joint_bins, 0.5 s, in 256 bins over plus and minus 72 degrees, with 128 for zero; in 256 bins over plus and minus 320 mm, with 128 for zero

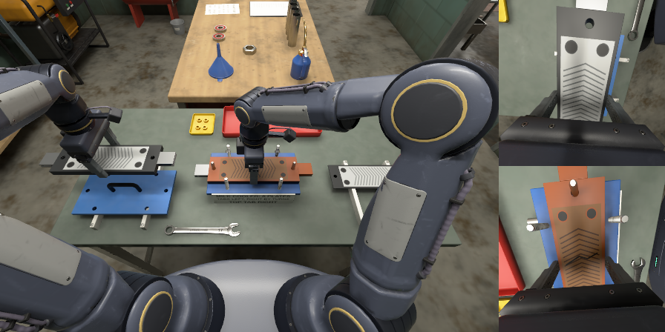R joints -30 36 3 98 -22 59 -44, 420 -11 908, 0 0 -100, -100 0 0, 87. L joints -10 9 -28 98 -16 68 -103, 399 374 978, 0 0 -100, -100 0 0, 88. Torso joints 450. Base. Head 0 55. Camera 45 2 1452, 57 0 -82, 0 -100 0

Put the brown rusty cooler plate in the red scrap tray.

126 121 130 118 131 145 125 178 128 128 128 128 128 128 128 180 128 128 128 128 128 128
